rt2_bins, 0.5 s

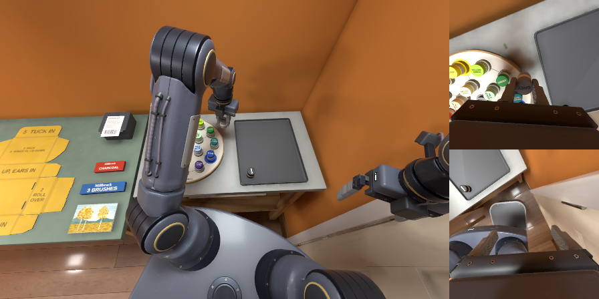R 261 -229 314, 0 0 -100, 0 -100 0, 110. L 520 228 110, 0 0 -100, 2 -100 0, 31. Base. Head 22 58. Camera 36 25 729, 49 20 -85, 38 -93 0

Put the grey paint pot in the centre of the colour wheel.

0 128 128 128 128 128 128 0 60 196 126 128 127 145 207 128 128 128 128 128
